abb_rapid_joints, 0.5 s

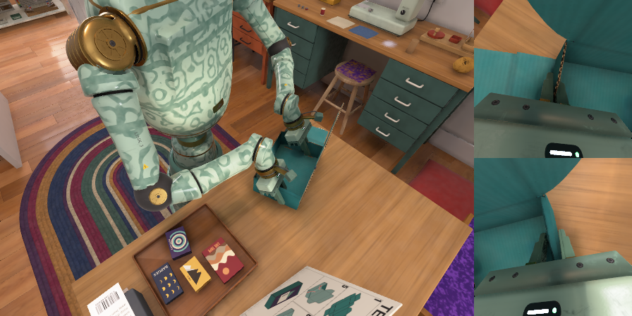R joints 35 26 -68 101 40 -91 93, 447 -99 28, 48 3 -88, 3 -100 -1, 23. L joints 31 30 -67 103 30 -85 93, 447 129 19, 56 -1 -83, -1 -100 0, 3. Torso joints 392. Base. Camera 524 -514 746, -31 52 -79, 86 51 0
T_ROB_R: MoveAbsJ [35.5,26.3,-68.1,101.5,39.7,-91.3,93.3], vmax, fine, tool0;
T_ROB_R: g_MoveTo 23.1;
T_ROB_L: MoveAbsJ [31.1,30.5,-66.8,103.2,29.7,-85.4,93.1], vmax, fine, tool0;
T_ROB_L: g_MoveTo 2.6;
Set_torso [392.3];
Set_base [0.0,0.0,0.0];

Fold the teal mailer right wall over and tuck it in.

T_ROB_R: MoveAbsJ [35.4,26.3,-68.3,101.2,38.5,-90.4,93.2], vmax, fine, tool0;
T_ROB_R: g_MoveTo 0.1;
T_ROB_L: MoveAbsJ [30.5,30.6,-67.4,102.2,27.2,-83.7,93.7], vmax, fine, tool0;
T_ROB_L: g_MoveTo 0.0;
Set_base [0.1,0.1,0.0];
